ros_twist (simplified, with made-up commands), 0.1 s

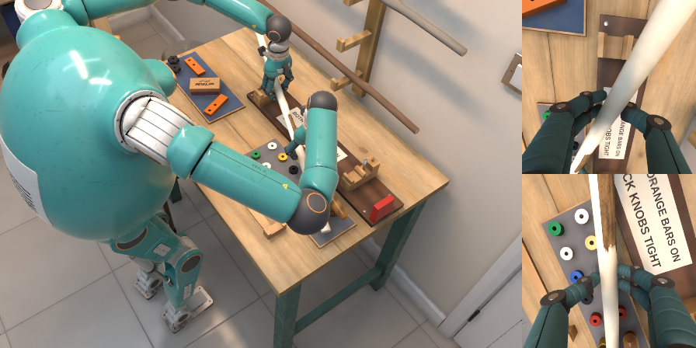R 405 -282 820, 1 20 -98, 88 -46 -9, 20, tips 0 -19 145, 12 18 146, -12 18 146. L 508 -80 853, 3 0 -100, 99 -12 3, 9, tips 0 14 146, 12 -11 146, -12 -14 147. Base. Camera -255 -813 1849, 41 44 -80, 72 -69 0

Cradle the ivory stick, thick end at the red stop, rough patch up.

right_twist: {linear: {x: -0.007, y: -0.005, z: 0.058}, angular: {x: -0.26, y: 0.12, z: -0.03}}
right_gripper: {position: 0.005}
right_thumb: {thumb_x: 0.000, thumb_y: 0.000, thumb_z: 0.000}
right_index: {index_x: 0.000, index_y: 0.000, index_z: 0.000}
right_middle: {middle_x: 0.000, middle_y: 0.000, middle_z: 0.000}
left_twist: {linear: {x: 0.000, y: 0.000, z: 0.000}, angular: {x: 0.00, y: 0.00, z: 0.00}}
left_gripper: {position: 0.006}
left_thumb: {thumb_x: 0.000, thumb_y: 0.000, thumb_z: 0.000}
left_index: {index_x: 0.000, index_y: 0.000, index_z: 0.000}
left_middle: {middle_x: 0.000, middle_y: 0.000, middle_z: 0.000}
cmd_vel: {linear: {x: 0.000, y: 0.000}, angular: {z: 0.00}}
